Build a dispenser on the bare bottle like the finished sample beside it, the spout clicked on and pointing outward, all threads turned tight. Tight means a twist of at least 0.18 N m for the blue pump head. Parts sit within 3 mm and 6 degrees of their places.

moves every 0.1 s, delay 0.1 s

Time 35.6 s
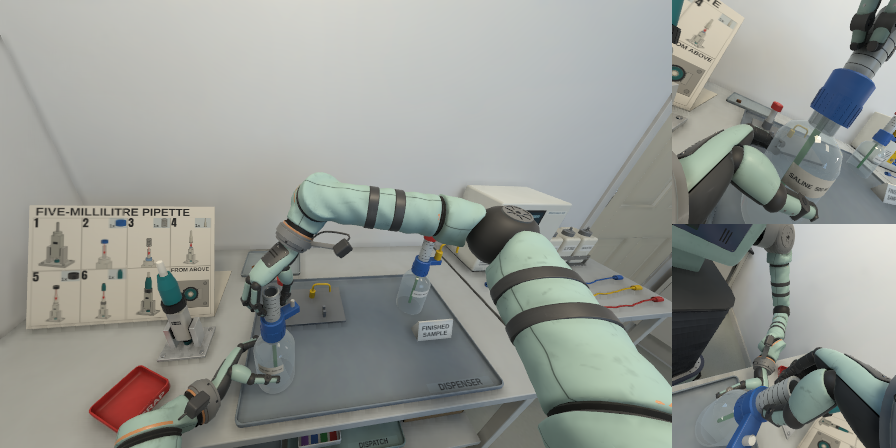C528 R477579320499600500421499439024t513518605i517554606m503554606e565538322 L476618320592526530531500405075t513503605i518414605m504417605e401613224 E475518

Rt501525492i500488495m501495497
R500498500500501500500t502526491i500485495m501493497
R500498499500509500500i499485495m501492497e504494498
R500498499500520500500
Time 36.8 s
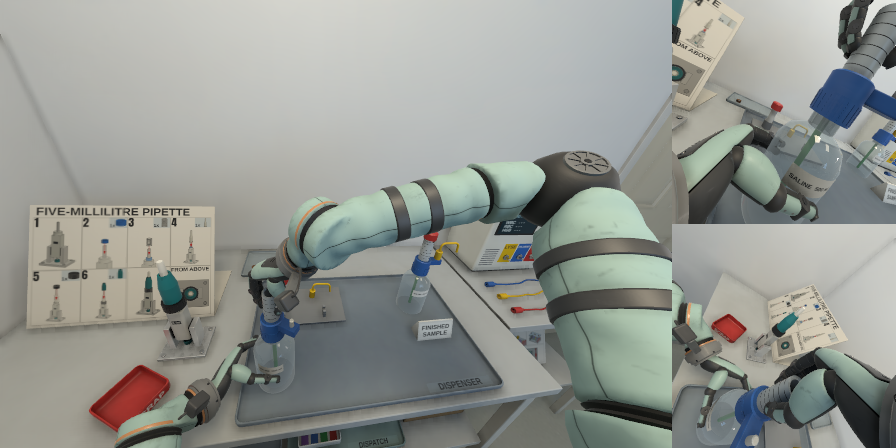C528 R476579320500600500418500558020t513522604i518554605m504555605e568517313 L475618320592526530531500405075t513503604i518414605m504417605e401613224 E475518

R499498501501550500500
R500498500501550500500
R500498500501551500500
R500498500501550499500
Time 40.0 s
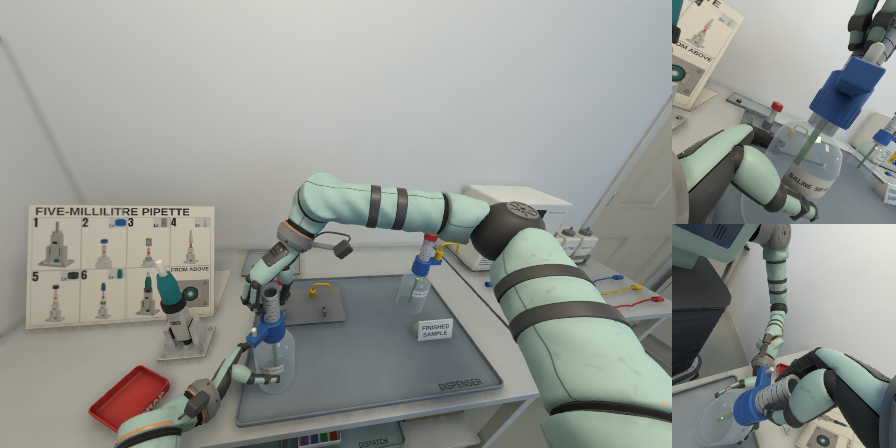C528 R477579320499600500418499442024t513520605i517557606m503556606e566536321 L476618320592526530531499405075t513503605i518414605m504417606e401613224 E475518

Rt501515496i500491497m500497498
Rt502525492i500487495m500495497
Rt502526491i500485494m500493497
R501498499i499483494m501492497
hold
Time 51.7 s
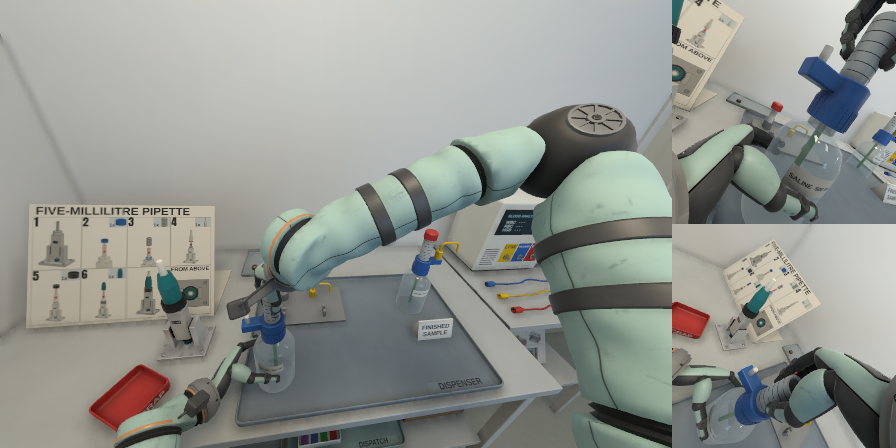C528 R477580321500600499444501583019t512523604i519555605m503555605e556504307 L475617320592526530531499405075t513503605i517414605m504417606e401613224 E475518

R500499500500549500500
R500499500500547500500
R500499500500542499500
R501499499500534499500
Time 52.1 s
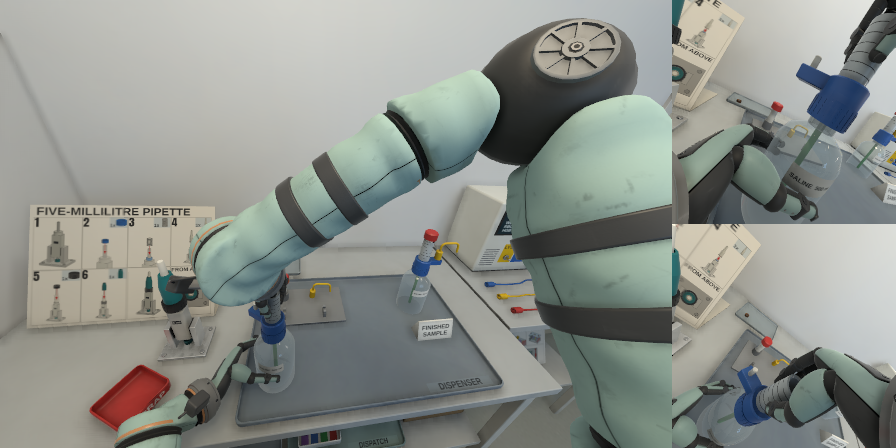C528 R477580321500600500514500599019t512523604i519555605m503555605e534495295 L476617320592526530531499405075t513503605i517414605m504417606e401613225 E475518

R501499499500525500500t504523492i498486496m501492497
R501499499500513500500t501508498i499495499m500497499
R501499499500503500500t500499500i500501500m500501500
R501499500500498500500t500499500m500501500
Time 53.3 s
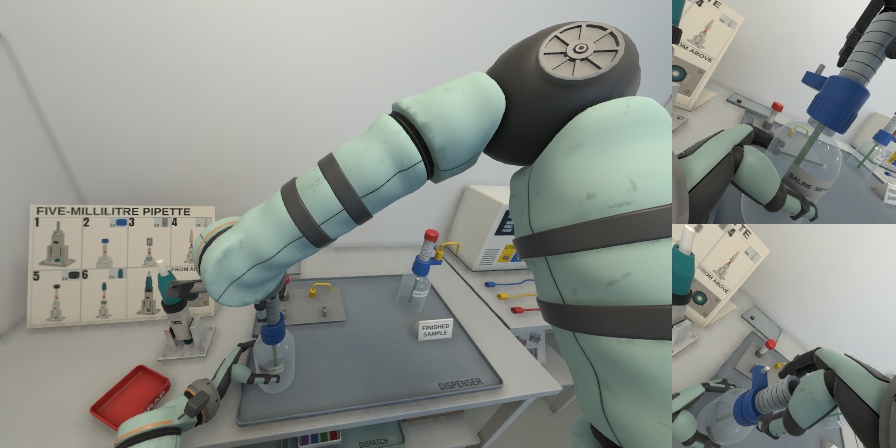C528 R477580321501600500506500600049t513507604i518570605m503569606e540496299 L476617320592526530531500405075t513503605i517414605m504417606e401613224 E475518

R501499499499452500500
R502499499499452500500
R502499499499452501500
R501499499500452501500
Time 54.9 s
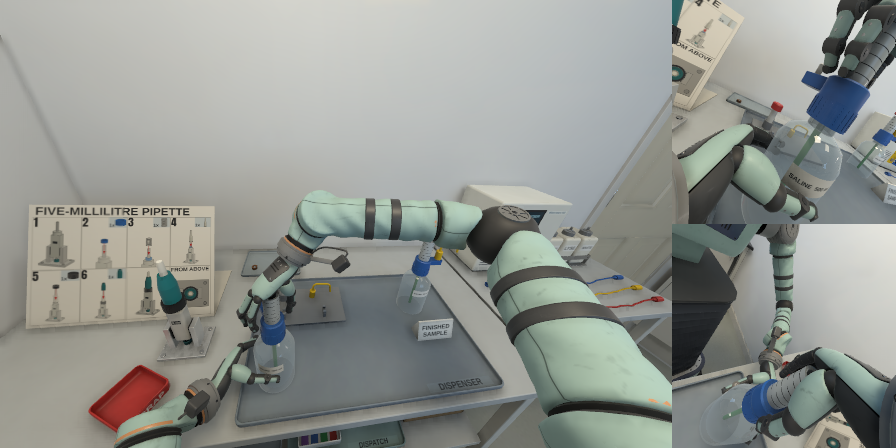C528 R477587320500600500420499441051t513507604i518571605m503572606e565538322 L476617320592526530531500405075t513503605i517414605m504417606e401613224 E475518

Rt500505500i500495500m500495500
Ri500495500m500495500
Rt500504500i500495500m500494500
Rt500499500i500499500m500494500
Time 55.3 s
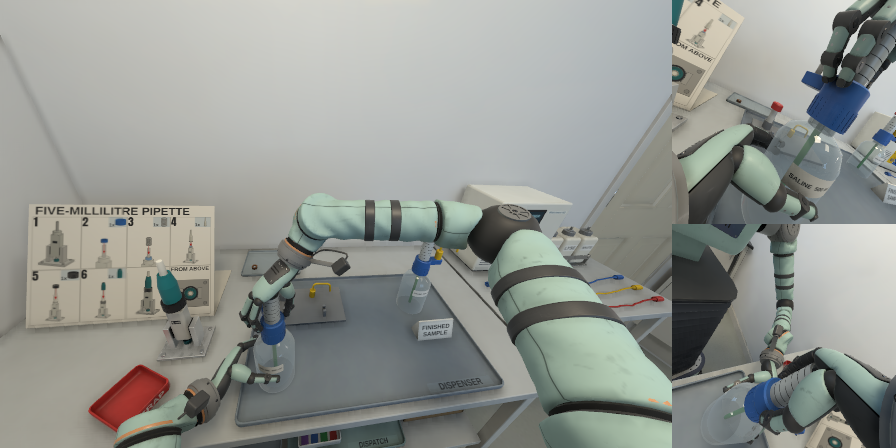C528 R477588320500600500419499441041t513512604i518565605m503566606e565537322 L476617320592526530531500405075t513503605i517414605m504417606e401613224 E475518

Rt501500500m500499500
R500499499500501500500t501512499i500492499m500497499
R501499500500508500500t502524495i499485497m500493498
R501499499500516500500t502532490i499480494m500489496
R500499499501524500500
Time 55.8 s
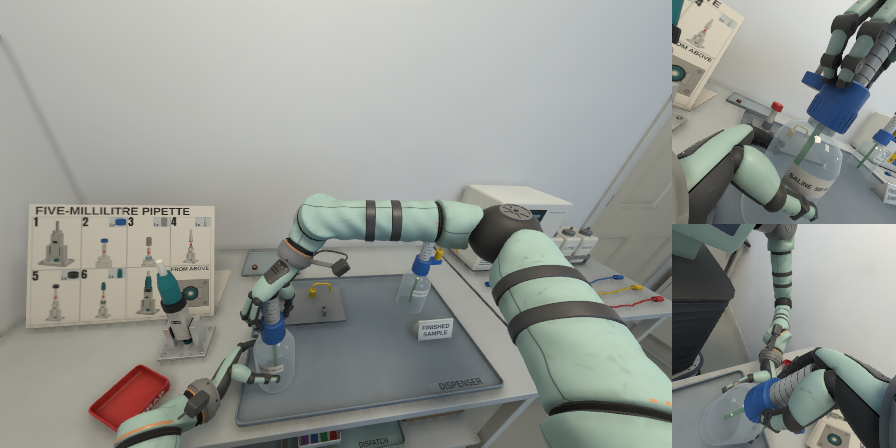C528 R477588320500600500417499445037t513514605i518564605m503564606e566537322 L476617320592526530531499405075t513503605i517414605m504417606e401613224 E475518

R499499499501531500500t502531490i499478494m501487496
R499499499500537500500t502528492i500480495m501488497
R500499499500539500500t503531490i500479494e501467488
R500499499500537500500
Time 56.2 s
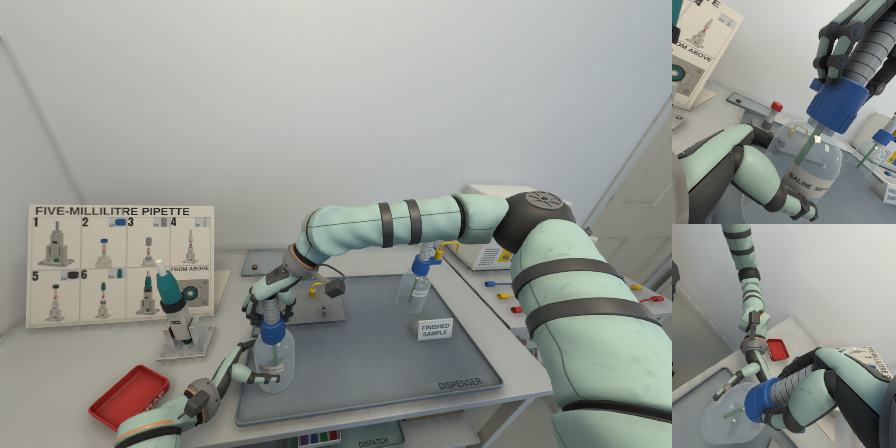C528 R477588320500600500401500487035t513515604i518563605m504563605e570529318 L475617320592526530531499405075t513503605i517414605m504417606e401613224 E475518

R499499499500535500500m500488496
R499499499500534500500
R499499499501532500500
R500499499501528500500
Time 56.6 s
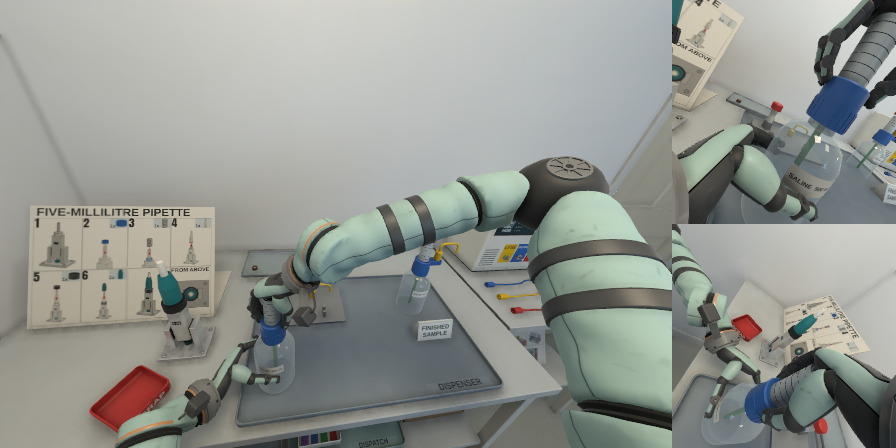C528 R477589321500600500406500534035t512515604i519562605m504563605e567518314 L475618320592526530531500405075t513503605i517414605m504417606e401613225 E475518

R500499499500523500500
R499499499500519500500
R500499499500516500500
R500499499500511500500
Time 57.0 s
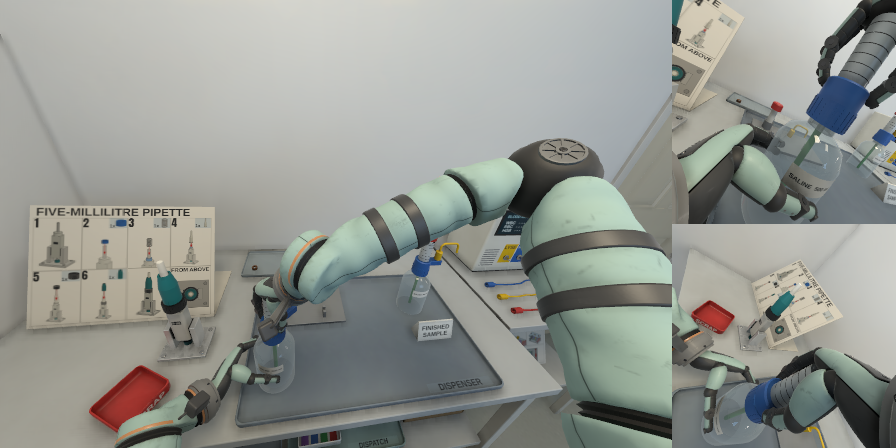C528 R476589321500600500426500567035t511515604i519562605m503563605e561513313 L475618320592526530531499405075t513503605i518414605m504417606e401613224 E475518

R500498500501508500500t508531490
hold
hold
Rt510532489
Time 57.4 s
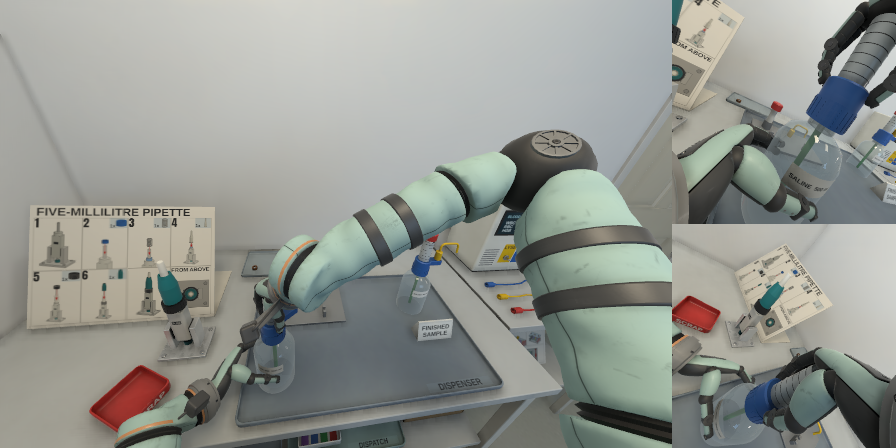C528 R476589321500600501437499578035t509515604i520562605m503563605e558512312 L475618320592526530531499405075t513503605i518414605m504417606e401613225 E475518

hold
R500499499500502500500
R500499499500506500500
R500499500500511500500
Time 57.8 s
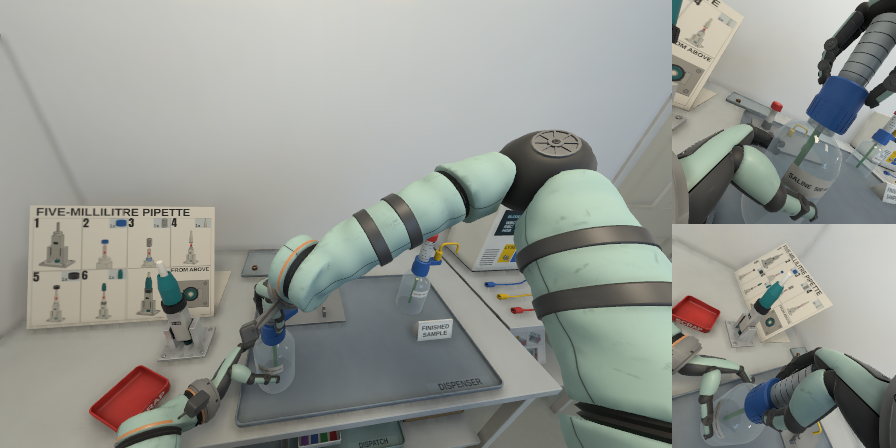C528 R476589321500600501438499578035t510515604i520562605m503563605e557512312 L475618320592526530531499405075t513503605i518414605m504417606e400613225 E475518

R500499500500512500500
R500498499500510500500t511532489i497480494
R500498500500506500500
Rt514532489
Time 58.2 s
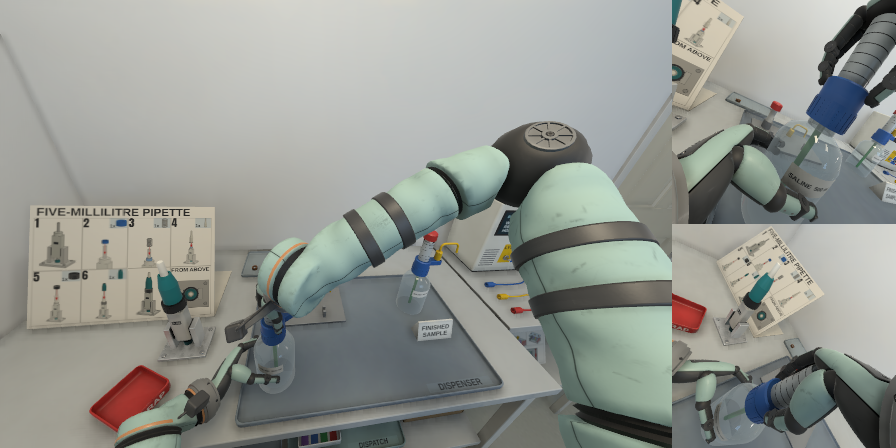C528 R476589321500600500449500586035t508515604i520561605m503563605e554510311 L476618320592526529530499405075t512503605i518414605m504417606e400612225 E475518

hold
hold
Rt508517497i498490498m500494499
R500497499t499500500i500499500m500500501
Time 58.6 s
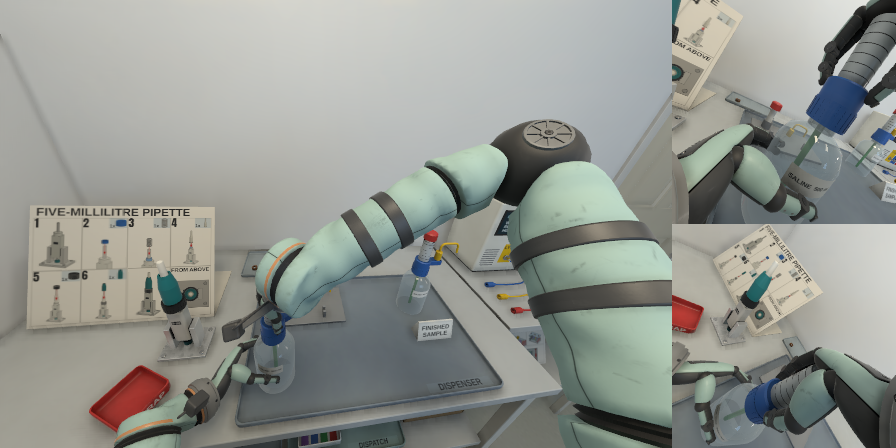C528 R476589321500600500450500587035t509515604i520561605m503563605e553509311 L475618320592526529530499405075t512503605i518414605m504416606e400612225 E475518

R500496499500502500500t500499500i500501500m500501500
R501494499t500499500i500502500m500501500
R501487499t501499500i500502500m500502499
R501477499t500498500i500502500m500503500
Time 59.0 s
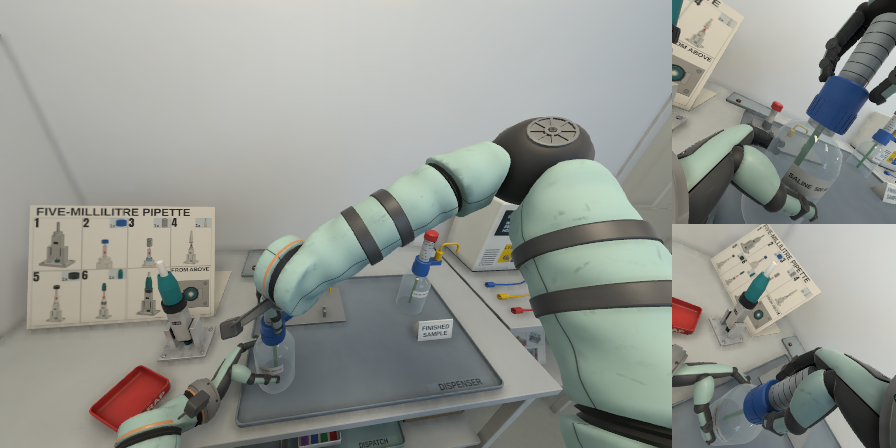C528 R476587321500600500451500587039t508512604i520564605m503564606e554509311 L476618320592526530531499405075t513503605i518414605m504416606e401613224 E475518

R501468499t502492500i499508500m500508500
R501462500t503493500i499508500m500508500
R502462504i498507500m500505500
R504466511t503505500i499496500m500495500
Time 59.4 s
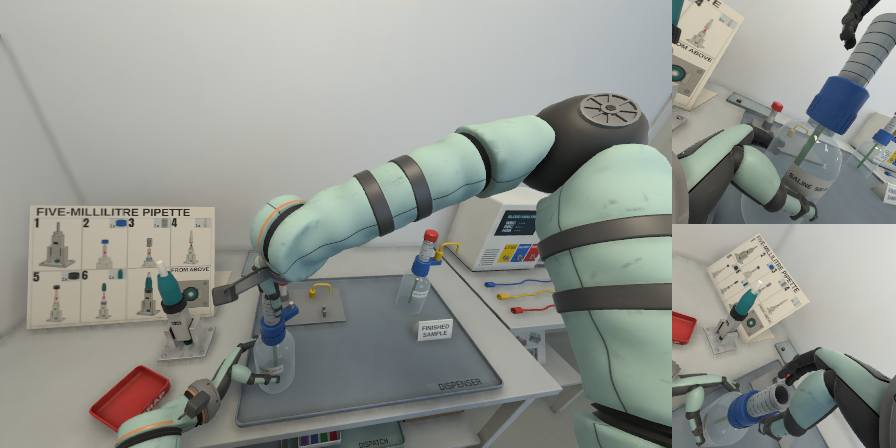C528 R476575321500600500452500588050t510507604i519569605m503571606e558504307 L475618320592526530531499405075t513503605i517414605m504416606e401613224 E475518

R508478530i499495500m500495500
R513491548500499501500m500495500e516515509
R516501556t501505500i500496500m500495500e515520512
R516505558500499501500i500498500m500498500e511522513
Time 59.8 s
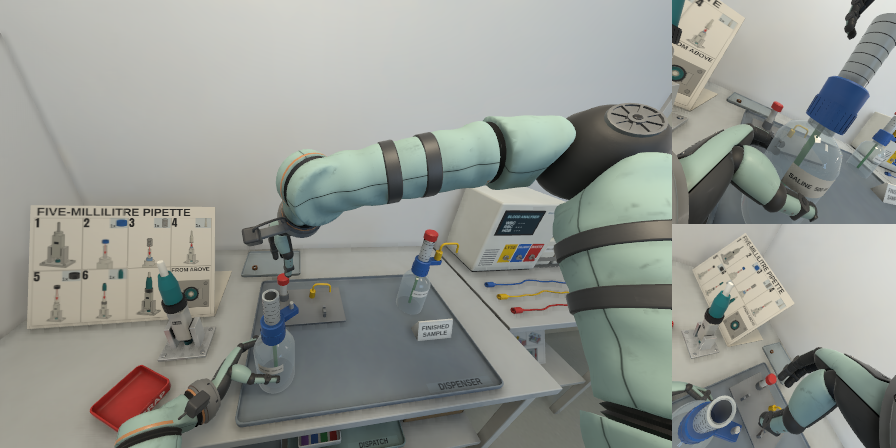C528 R480566337499600499451500587043t512511604i518567605m503567606e565505307 L475618320592526530531499405075t513503605i517414605m504416606e401613224 E475518

R516507557500499501500t501513499i500491499m500495499 Lt502465498i501512503m499516500
R516509556500499501500t500501500i500499500m500499500
R515515554500499501500t501511498i500492499m500495499
R513523549500499501500t499496500i500503500m500501500
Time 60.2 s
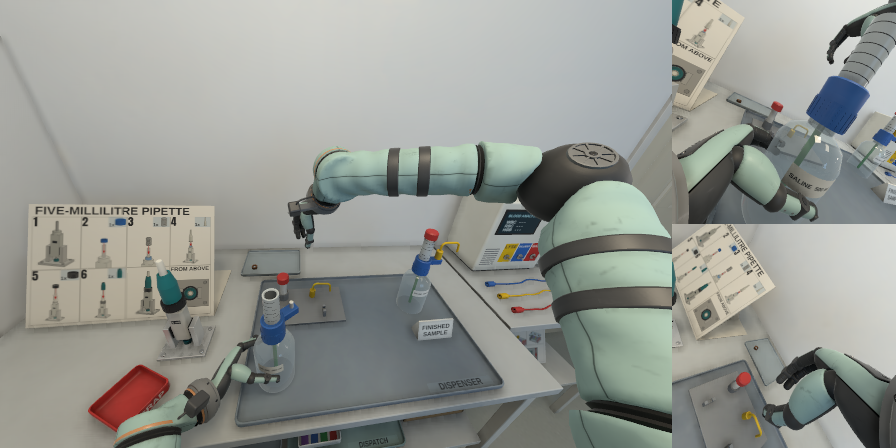C528 R487569362498600498449501586031t513518604i518561605m503563605e568514312 L476617320592526530531499405075t513503605i518414605m503417606e401613224 E475518

R510537536501499501500m500501500
R506549523t499494501
R503555510501500501500e494525511
R501555502e492521509
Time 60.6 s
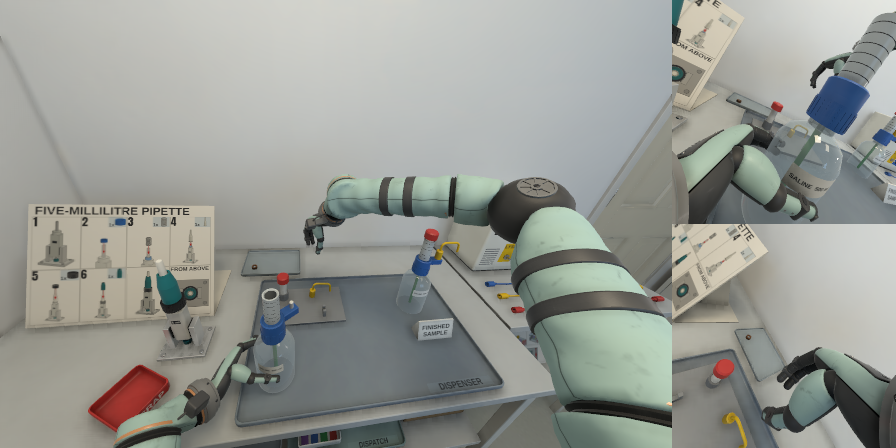C528 R491587376497600498449501586035t512516604i518563605m503564605e567526318 L476617320592526530531500405075t513503605i518414605m503417606e401613224 E475518

R500546498500500501500
R499536497
R499526498
R500520499
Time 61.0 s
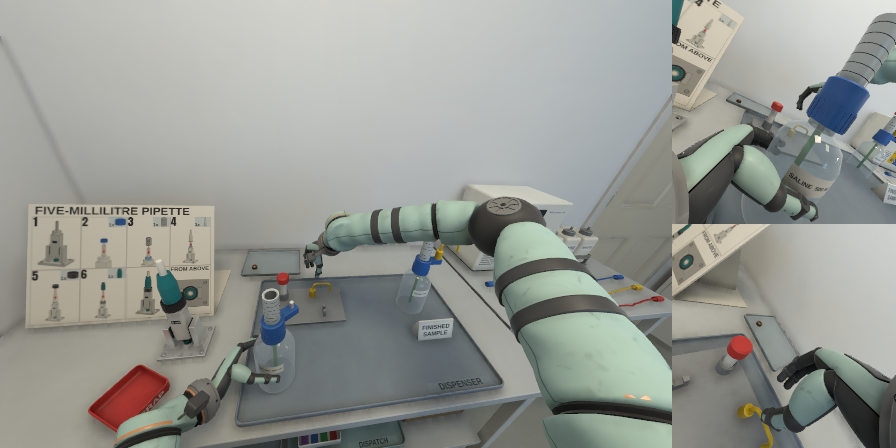C528 R491607376496600497448500586036t512515604i518564605m503564605e564534321 L476617320592526530531500405075t513503605i518414605m503417606e401613224 E475518

R500511499
R500502498
hold
hold
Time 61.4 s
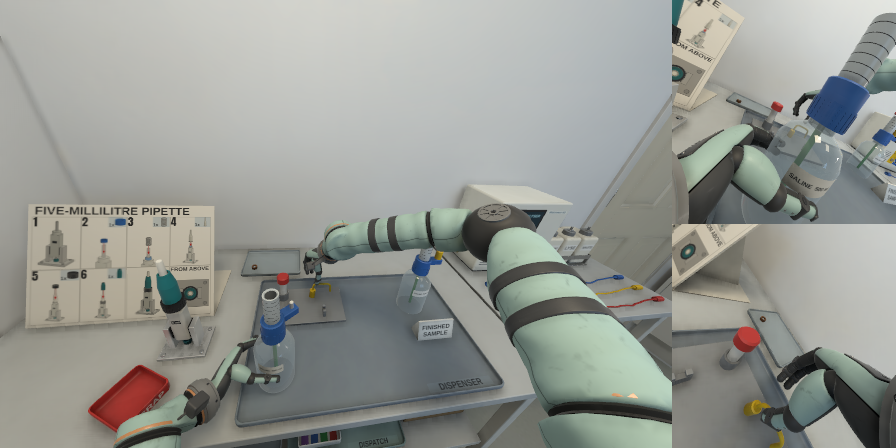C528 R491611376496600498448500586036t512515604i518564605m503564605e563537322 L476617320592526530531500405075t513503605i518414605m503417606e401613224 E475518

R503504500499500502500
R504511501499501503500
R503516500499501503500
R501518499
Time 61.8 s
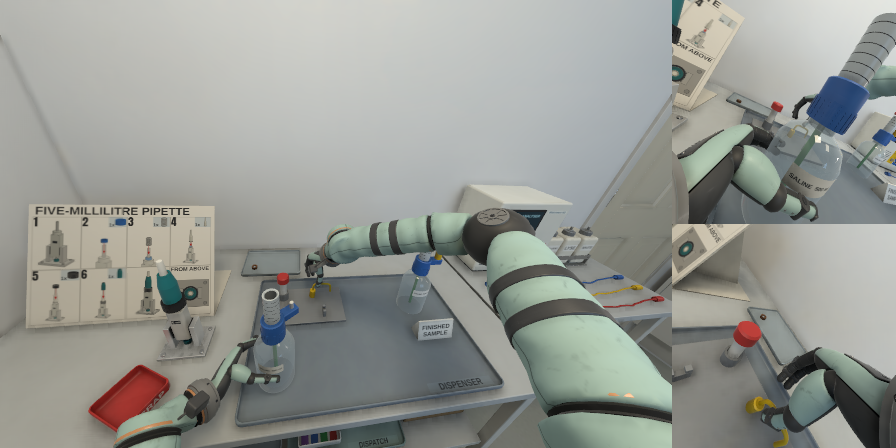C528 R492615377493600496449500586036t512515604i518564605m503564605e564539322 L476617320592526530531500405075t513503605i518414605m503417606e401613224 E475518

R499516498
R499514498t500504500i500498500m500497500
R499512498t500506500i500496500m500495500
R499511498
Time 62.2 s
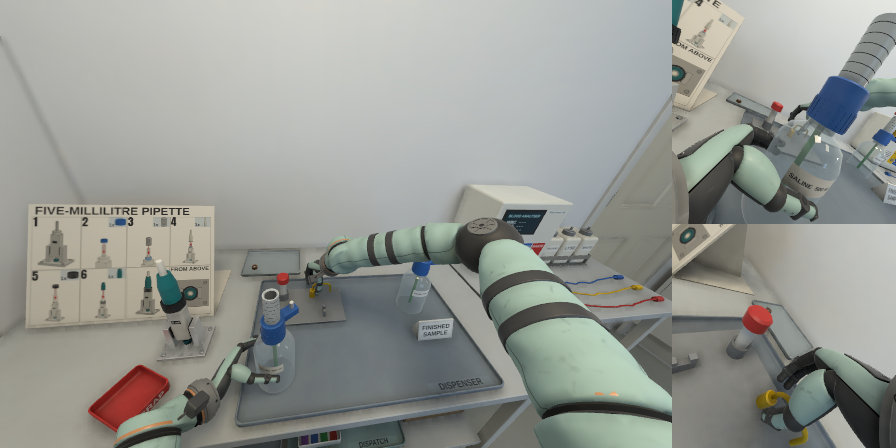C528 R492621377492600496449500586035t512515604i518563605m503563605e563544323 L476617320592526530531500405075t513503605i518414605m503417606e401613224 E475518

Rt500505500i500496500m500495500
R500500498t500504500i500496500m500495500
Rt500504500m500495500
Rt500504500i500496500m500495500
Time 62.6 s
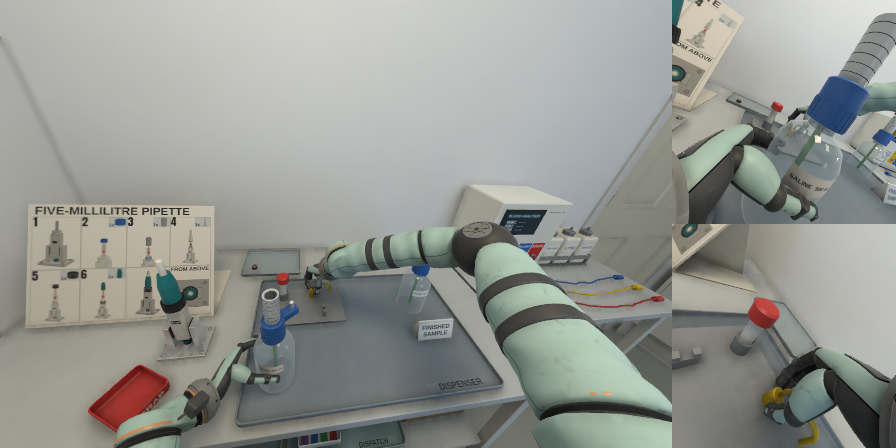C528 R491625376492600496449500586022t512522604i518558605m503556605e563546324 L476617320592526530531500405075t513503605i518414605m503417606e401613224 E475518

R501499499t500504500i500497500m500495500
Rt500504500i500496500m500495500
Rt500504500i500496500m500495500
Rt500499500m500495500
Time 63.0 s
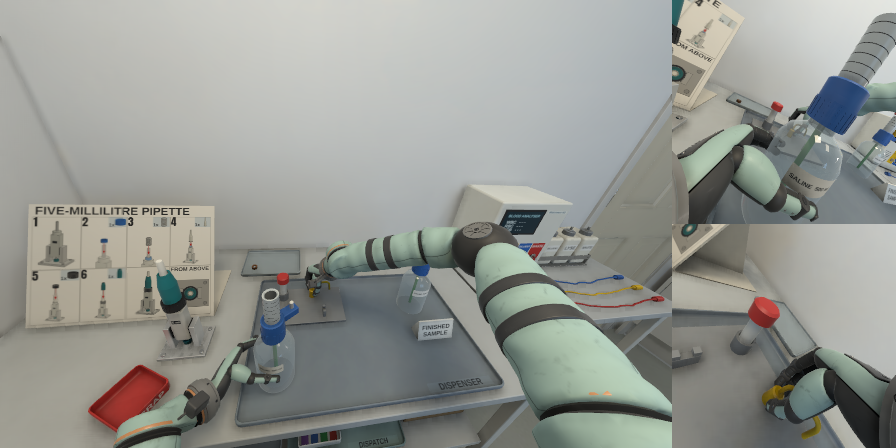C528 R492625377492600496449500586014t513526605i518554605m503551605e563546324 L476617320592526530531500405075t513503605i518414605m503417606e401613224 E475518

Rt500501499i500501500m500499499
Rt501508498i500497499m500499499
R500497499t501516495i499494498m500498498
R501490499t501514496
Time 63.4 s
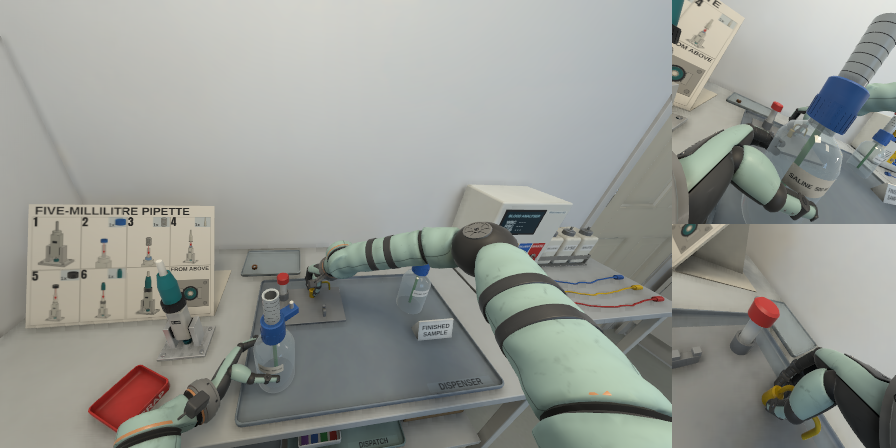C528 R492625377492600496449500586012t513527604i518553605m503550605e563546324 L476617320592526530531500405075t513503605i518414605m503417606e401613224 E475518

R501481499i499493498m500496498e501489498
R502475497500498500500i500492497e503485497
R502471493501495500500i500491497
R502464486501491499500
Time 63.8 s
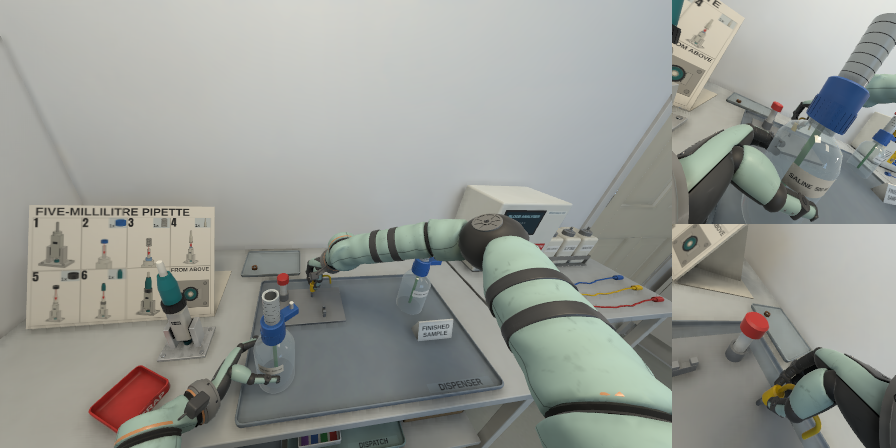C528 R492617376492600496447499585010t513528604i518553605m503549605e564542323 L475618320592526530531500405075t513503605i518414605m503417606e401613224 E475518

R503458480501487498500t501512496
R503454477502485498500t501514495i499491497m501495498 Lt500465498i499512503m501515499
R502453474502484498500t502516494i499489497
R500455471501484497500
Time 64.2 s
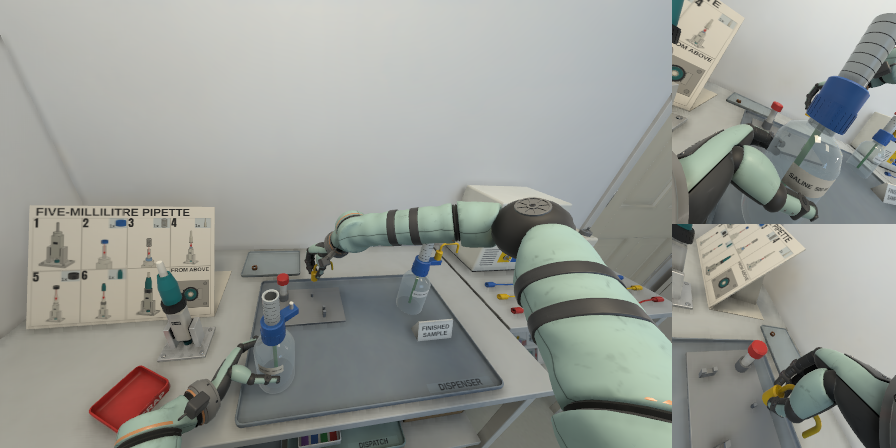C528 R493599368495600498432498573010t513528604i518553605m503549605e572533319 L475618320592526530531500405075t513503605i518414605m504417606e401613224 E475518

R498458466501485498500
R495464460501486498500
R492471455501488498500e505484491
R489477452500491499500e501484492
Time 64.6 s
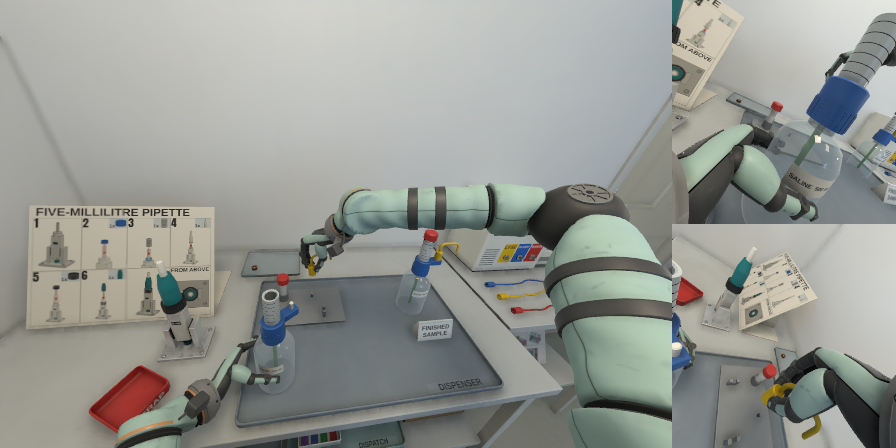C528 R492583353499600500418499557010t513529604i518553605m504549605e579526314 L475618320592526530531499405075t513503605i518414605m504417606e401613224 E475518

R488481451500492499500e499487494
R488484454500493499500e496487495
R489488461500494499500
R490496472
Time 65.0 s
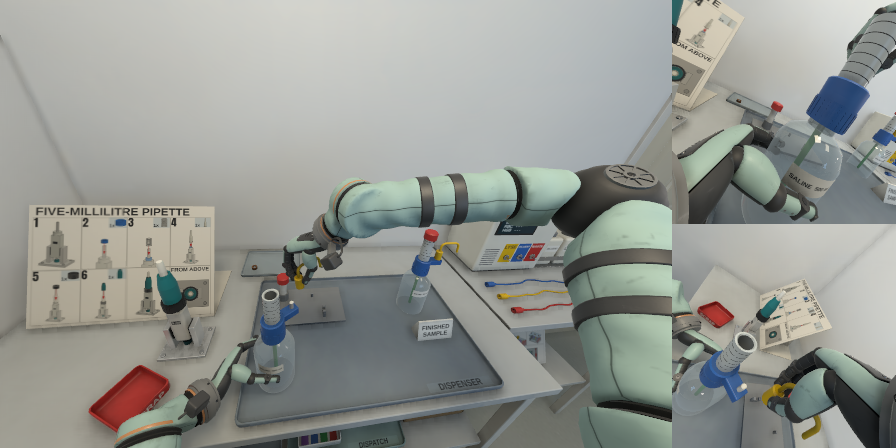C528 R487575333500600501412499547010t513529604i518553605m504549605e580519311 L475618320592526530531499405075t513503605i518414605m504417606e401613224 E475518

R492503484
R496504492500499500500
R499501497500499500500
hold
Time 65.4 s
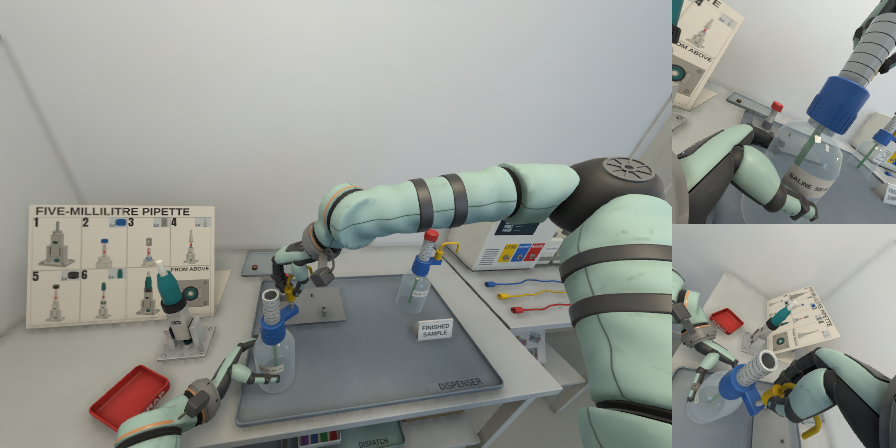C528 R484576327501600501411500545010t513529604i518553605m504549605e577517311 L476617320592526530531499405075t513503605i518414605m504417606e401613224 E475518

hold
R502500500498499503500
R503502501496499507500
R503502501495499508500
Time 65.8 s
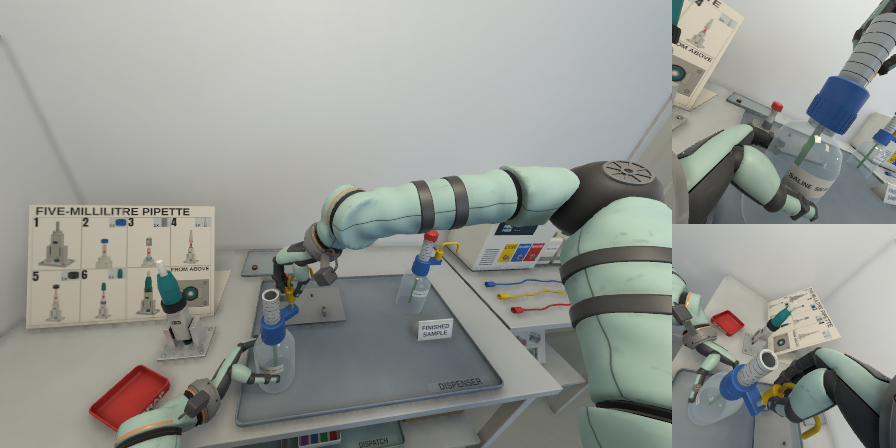C528 R485577328497600499410498544010t513529604i518553605m504549605e578518311 L476617320592526530531499405075t513503605i518414605m504417606e401613224 E475518

R503503501496498508500t501515495i500488495
R502505501498499505500
R500507499499500502500
R500508498 Lt502465498m499515500
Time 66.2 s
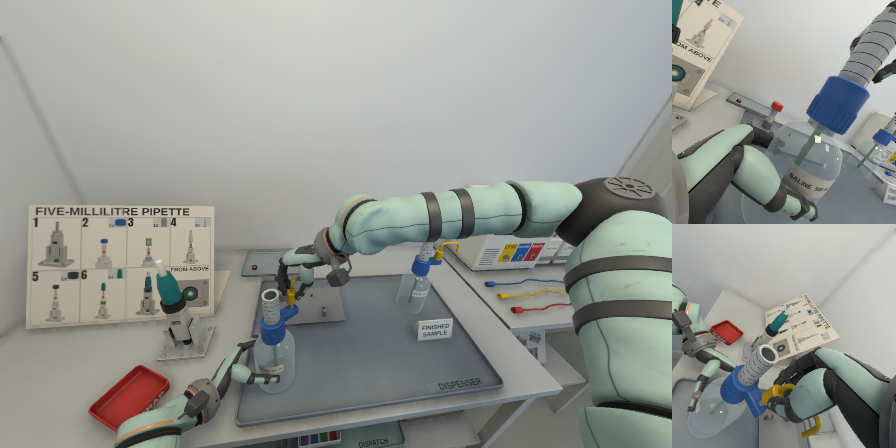C528 R485579328488599494410492543010t512529604i518553605m504549605e583522311 L475617320592526530531499405075t513503605i518414605m504417606e401613224 E475518

R500507499
R500504499
hold
hold
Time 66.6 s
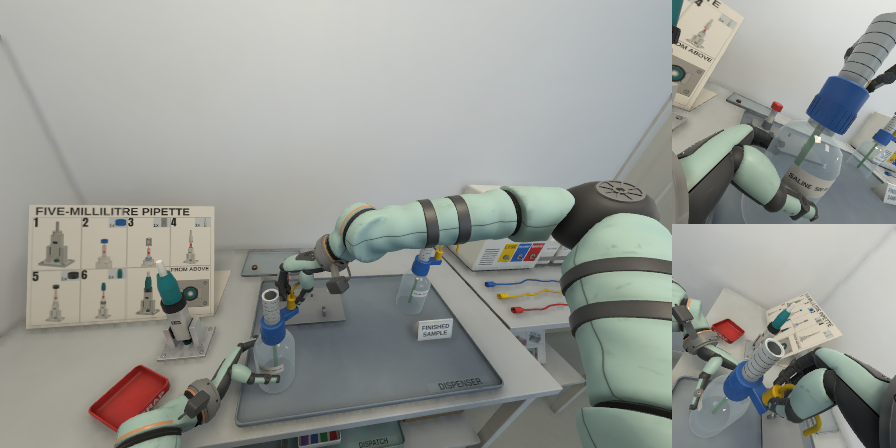C528 R485582328488599494410492543010t512528604i519552604m504549605e583524312 L475617320592526530531500405075t513503605i518414605m503417606e401613224 E475518

hold
R500498499500502500500t503515495i498490497m500496499
R500499499500504500500t502511497i499493498m500497499
R500501499t501504499i500498499m500499499
R500503499t499500500i501500500m500500499
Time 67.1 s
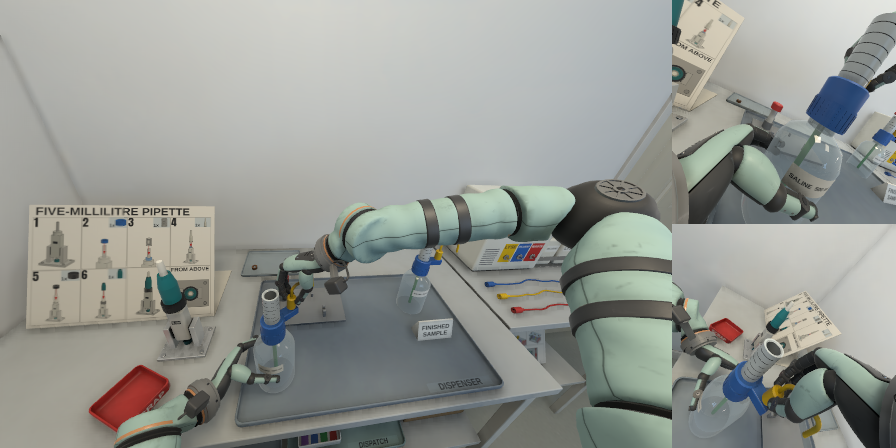C528 R485582328488599494411492545010t512528604i518553605m504549605e583523312 L475617320592526530531500405075t513503605i518414605m503417606e401613224 E475518

Rt499499500i500501500m500501500
Rt499498500i500501500m500502500
Rt500497500i500502500m500503501
Rt500496500i500503500m500504500
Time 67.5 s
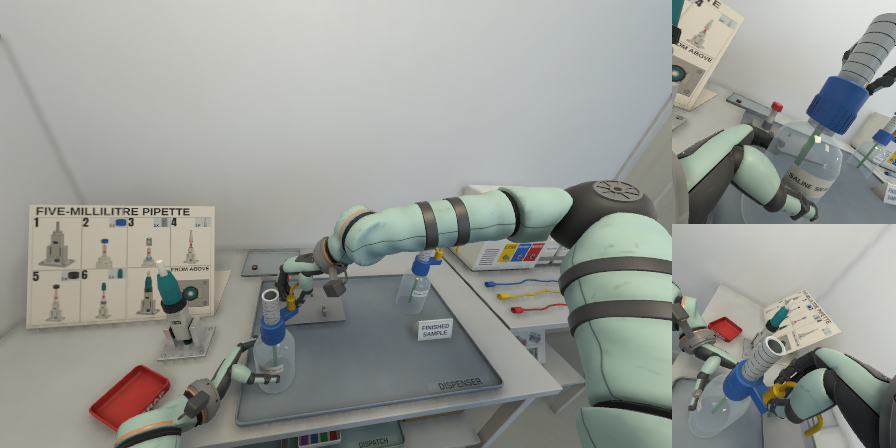C528 R485583328488599494412492546013t512527604i519555605m504550605e582524312 L475617320592526530531500405075t513503605i517414605m503417606e401613224 E475518

Rt500497500
Rm500504500
Rt501499500i499500500
R500498498501500499500t501499500i499499500m500503500
